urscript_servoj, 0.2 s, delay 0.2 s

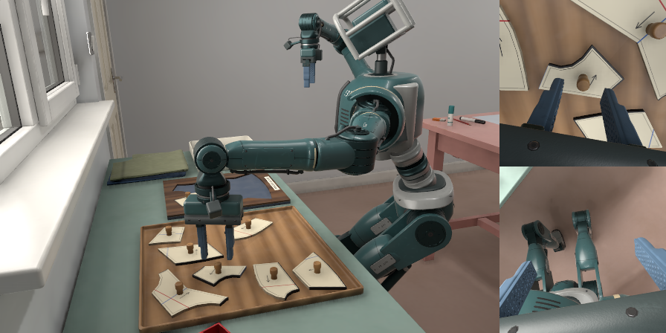R joints 145 49 -98 117 -42 103 -108, 281 -178 294, 0 0 -100, 0 -100 0, 110. L joints 104 90 -99 64 -92 95 -106, 330 691 58, 0 0 -100, 98 17 1, 42. Torso joints 244. Base. Camera 20 1418 495, 29 -91 -31, -96 -29 -5
servoj([2.5373, 0.8478, -1.7076, 2.0413, -0.7277, 1.8013, -1.8902]) # right
rq_move(0) # right
servoj([1.8209, 1.5690, -1.7242, 1.1100, -1.6143, 1.6520, -1.8577]) # left
rq_move(157) # left
set_torso([0.244])
set_base([0.000, 0.000, 0.0000])

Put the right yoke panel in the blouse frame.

servoj([2.5372, 0.8464, -1.7077, 2.0407, -0.7275, 1.8011, -1.8899]) # right
servoj([1.8012, 1.5733, -1.7362, 1.1175, -1.6033, 1.6203, -1.8501]) # left
set_base([0.000, 0.000, 0.0002])
